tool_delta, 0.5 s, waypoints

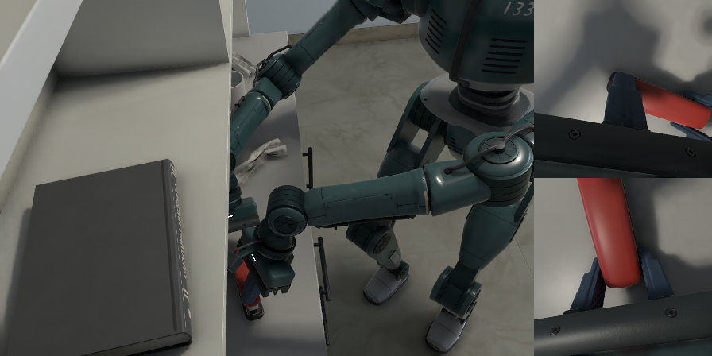R -121 812 524, 14 85 -52, -97 0 -25, 36. L -95 759 418, -38 91 -17, -43 0 91, 0. Camera 1627, -6 73 68, 100 8 0

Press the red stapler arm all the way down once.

R500502502501499500497 L479498537500499500500
